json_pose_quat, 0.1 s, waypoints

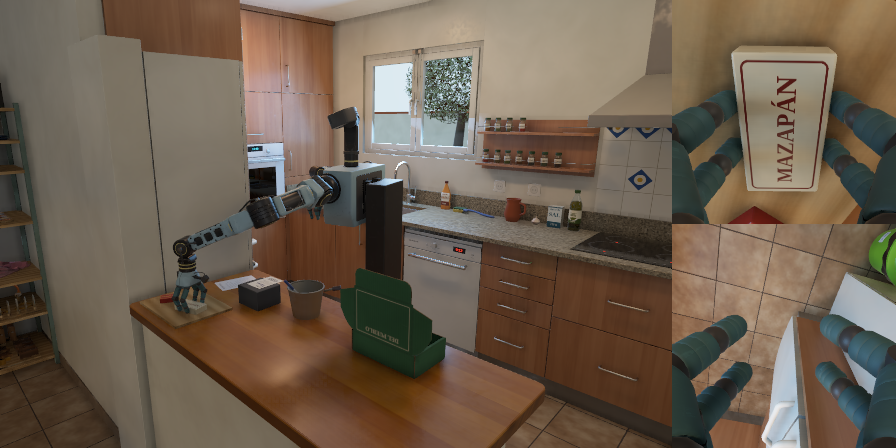R 368 -227 1136, 1 -2 -100, 0 100 -2, 46, tips 18 -31 131, 19 31 131, -19 31 131, -19 -31 131. L 371 628 968, 0 0 -100, -5 100 0, 53, tips 19 34 131, 19 -35 131, -19 -35 131, -19 34 131. Base. Camera -857 1674 1627, 49 -84 -23, -86 -51 -1
{"right": {"position": [0.368, -0.227, 1.136], "rotation": [0.005, 0.000, 1.000, -0.009], "gripper": 0.046, "thumb": [0.018, -0.031, 0.131], "index": [0.019, 0.031, 0.131], "middle": [-0.019, 0.031, 0.131], "ring": [-0.019, -0.031, 0.131]}, "left": {"position": [0.371, 0.628, 0.968], "rotation": [0.001, -0.024, 1.000, 0.000], "gripper": 0.053, "thumb": [0.019, 0.034, 0.131], "index": [0.019, -0.035, 0.131], "middle": [-0.019, -0.035, 0.131], "ring": [-0.019, 0.034, 0.131]}, "base": [0.000, 0.000, 0.000]}

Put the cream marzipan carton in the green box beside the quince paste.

{"right": {"rotation": [0.004, 0.000, 1.000, -0.008], "thumb": [0.018, -0.030, 0.132], "index": [0.019, 0.030, 0.131], "middle": [-0.019, 0.030, 0.131]}, "left": {"position": [0.371, 0.629, 0.977], "rotation": [0.002, -0.027, 1.000, 0.002], "gripper": 0.034, "thumb": [0.019, 0.023, 0.129], "index": [0.019, -0.018, 0.128], "middle": [-0.019, -0.018, 0.128], "ring": [-0.019, 0.017, 0.128]}}
